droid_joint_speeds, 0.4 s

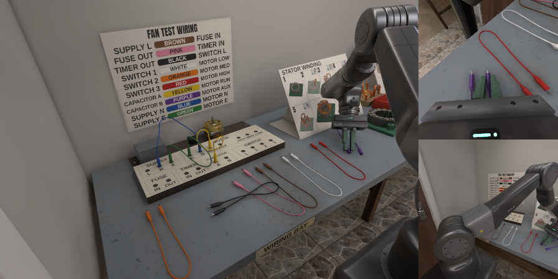R joints 36 71 53 5 97 7, 450 -340 837, -47 46 -75, 69 72 0, 11. Torso joints 481. Base. Camera 29 431 1335, 78 -38 -49, -48 -88 -9

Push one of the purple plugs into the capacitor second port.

[0.00, -0.07, -0.02, 0.00, 0.09, 0.01, 1.00, 0.000, 0.000, 0.000, 0.000]
